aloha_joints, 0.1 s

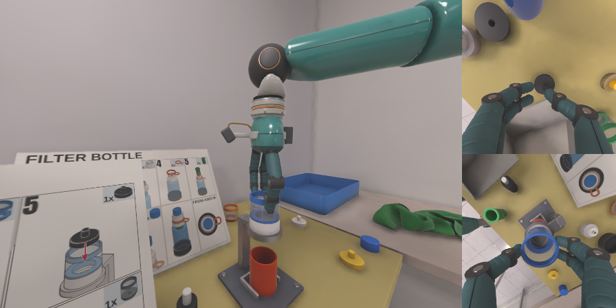R joints 107 56 -81 104 99 -83 74, 468 -113 182, 1 1 -100, 100 -8 1, 46, tips 0 -31 144, 12 31 145, -12 31 145. L joints 79 134 -108 132 -89 45 10, 182 498 69, 2 -3 -100, 100 0 2, 16, tips 0 17 146, 12 -16 146, -12 -16 146. Torso joints 452. Base. Camera 194 -12 283, 99 -13 -6, -13 -99 0
[1.374, 2.347, -1.891, 2.311, -1.549, 0.784, 0.174, 0.13, 0.000, 0.017, 0.146, 0.012, -0.016, 0.146, -0.012, -0.016, 0.146, 1.866, 0.983, -1.421, 1.811, 1.730, -1.443, 1.299, 0.36, 0.000, -0.031, 0.144, 0.012, 0.031, 0.145, -0.012, 0.031, 0.145, 0.452, 0.000, 0.000, 0.000]

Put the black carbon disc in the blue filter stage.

[1.379, 2.361, -1.880, 2.316, -1.539, 0.790, 0.166, 0.13, 0.000, 0.017, 0.145, 0.012, -0.016, 0.146, -0.012, -0.016, 0.146, 1.890, 0.985, -1.445, 1.808, 1.752, -1.438, 1.293, 0.25, 0.000, 0.004, 0.130, 0.012, 0.004, 0.138, -0.012, 0.004, 0.138, 0.450, 0.000, 0.000, 0.000]
